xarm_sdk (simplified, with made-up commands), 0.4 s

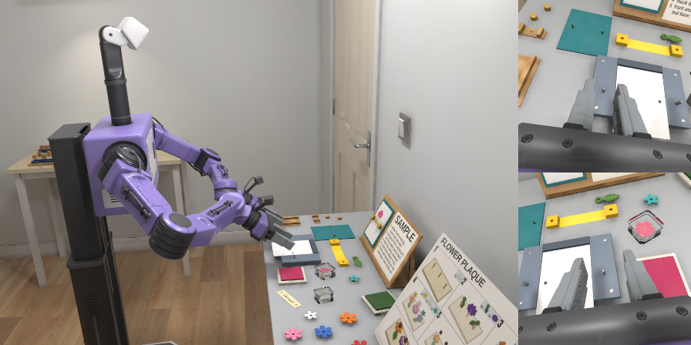R 532 -213 86, 80 -8 -59, -9 -100 1, 46. L 528 -60 87, 82 -8 -57, -9 -100 0, 26. Base. Camera 289 -1479 750, 12 94 -32, 99 -14 -5
right.set_servo_cartesian([532.0, -213.0, 85.7, 179.5, -53.6, -5.0])
right.set_gripper_position(419)
left.set_servo_cartesian([527.9, -60.0, 86.9, 179.9, -55.0, -5.1])
left.set_gripper_position(231)
base.move(0.0, 0.0, 0.0)

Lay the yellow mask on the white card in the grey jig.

right.set_servo_cartesian([632.9, -238.0, 77.5, 179.9, -43.3, -5.4])
left.set_servo_cartesian([528.7, -60.2, 86.1, 179.9, -54.9, -5.1])
base.move(0.1, 0.0, 0.0)
